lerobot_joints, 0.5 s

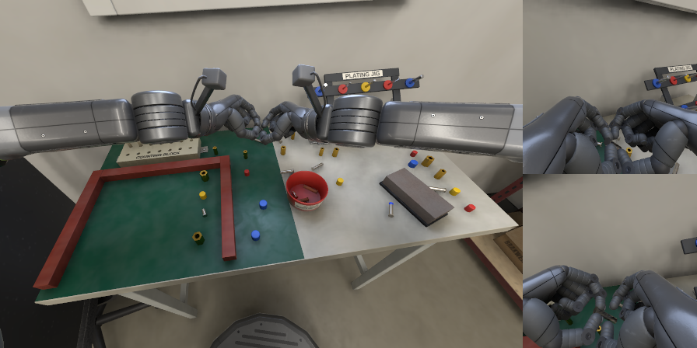R joints 113 32 -103 110 51 -35 122, 541 63 103, 0 77 -64, 100 0 0, 8, tips 18 31 106, 18 64 108, 6 43 73, -10 41 62, -22 39 56. L joints 115 52 -102 121 48 -41 114, 541 65 114, 18 -68 -71, -98 -12 -13, 0, tips 17 -36 106, 19 -54 108, 7 -45 62, -10 -42 56, -22 -41 51. Torso joints 179. Base. Camera 162 11 406, 64 9 -76, 12 -99 -2
{"right_j1.pos": 113.1, "right_j2.pos": 32.2, "right_j3.pos": -102.9, "right_j4.pos": 109.6, "right_j5.pos": 50.6, "right_j6.pos": -35.4, "right_j7.pos": 122.0, "right_grip.pos": 8, "right_thumb_x.pos": 17.6, "right_thumb_y.pos": 30.5, "right_thumb_z.pos": 106.4, "right_index_x.pos": 17.9, "right_index_y.pos": 63.9, "right_index_z.pos": 107.7, "right_middle_x.pos": 6.2, "right_middle_y.pos": 43.3, "right_middle_z.pos": 73.1, "right_ring_x.pos": -9.8, "right_ring_y.pos": 40.8, "right_ring_z.pos": 62.4, "right_little_x.pos": -21.6, "right_little_y.pos": 39.5, "right_little_z.pos": 56.3, "left_j1.pos": 114.7, "left_j2.pos": 51.6, "left_j3.pos": -102.1, "left_j4.pos": 121.0, "left_j5.pos": 47.6, "left_j6.pos": -41.3, "left_j7.pos": 113.6, "left_grip.pos": 0, "left_thumb_x.pos": 17.3, "left_thumb_y.pos": -35.6, "left_thumb_z.pos": 106.2, "left_index_x.pos": 18.8, "left_index_y.pos": -53.9, "left_index_z.pos": 107.8, "left_middle_x.pos": 6.7, "left_middle_y.pos": -45.0, "left_middle_z.pos": 62.3, "left_ring_x.pos": -10.4, "left_ring_y.pos": -41.9, "left_ring_z.pos": 56.2, "left_little_x.pos": -21.9, "left_little_y.pos": -41.4, "left_little_z.pos": 51.0, "t1.pos": 179.0, "forward.pos": 0.0, "left.pos": 0.0, "turn_left.pos": 0.0}

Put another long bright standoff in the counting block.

{"right_j1.pos": 112.7, "right_j2.pos": 33.5, "right_j3.pos": -103.1, "right_j4.pos": 110.2, "right_j5.pos": 50.4, "right_j6.pos": -34.8, "right_j7.pos": 121.4, "right_grip.pos": 9, "right_thumb_x.pos": 17.6, "right_thumb_y.pos": 30.5, "right_thumb_z.pos": 106.4, "right_index_x.pos": 17.8, "right_index_y.pos": 63.8, "right_index_z.pos": 107.7, "right_middle_x.pos": 6.2, "right_middle_y.pos": 43.9, "right_middle_z.pos": 74.1, "right_ring_x.pos": -9.8, "right_ring_y.pos": 40.8, "right_ring_z.pos": 64.9, "right_little_x.pos": -20.8, "right_little_y.pos": 39.5, "right_little_z.pos": 59.1, "left_j1.pos": 116.1, "left_j2.pos": 52.9, "left_j3.pos": -102.3, "left_j4.pos": 121.2, "left_j5.pos": 50.3, "left_j6.pos": -40.9, "left_j7.pos": 111.3, "left_grip.pos": 0, "left_thumb_x.pos": 18.3, "left_thumb_y.pos": -41.5, "left_thumb_z.pos": 103.8, "left_index_x.pos": 19.8, "left_index_y.pos": -48.0, "left_index_z.pos": 104.7, "left_middle_x.pos": 6.7, "left_middle_y.pos": -45.0, "left_middle_z.pos": 62.2, "left_ring_x.pos": -10.6, "left_ring_y.pos": -42.1, "left_ring_z.pos": 56.1, "left_little_x.pos": -21.3, "left_little_y.pos": -41.0, "left_little_z.pos": 51.2, "t1.pos": 179.1, "forward.pos": 0.0, "left.pos": 0.1, "turn_left.pos": 0.0}
